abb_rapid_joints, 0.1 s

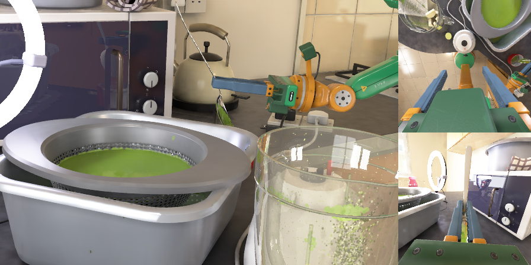R joints -59 5 26 116 -140 -32 -10, 244 -404 164, 86 -49 8, -50 -87 -1, 8. L joints 144 -15 -121 37 -25 110 -132, 329 -25 402, 0 0 -100, 0 -100 0, 80. Torso joints 933. Camera 874 437 399, -55 -78 -30, -83 56 6
T_ROB_R: MoveAbsJ [-59.5,5.0,26.5,116.5,-140.3,-32.0,-10.0], vmax, fine, tool0;
T_ROB_R: g_MoveTo 8.0;
T_ROB_L: MoveAbsJ [144.4,-14.9,-121.1,36.5,-24.5,110.1,-131.7], vmax, fine, tool0;
T_ROB_L: g_MoveTo 80.0;
Set_torso [933.1];

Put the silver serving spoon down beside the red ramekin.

T_ROB_R: MoveAbsJ [-59.7,4.7,27.1,117.6,-139.6,-30.1,-10.4], vmax, fine, tool0;
T_ROB_R: g_MoveTo 5.3;
T_ROB_L: MoveAbsJ [144.4,-14.9,-121.1,36.7,-24.5,110.0,-131.7], vmax, fine, tool0;
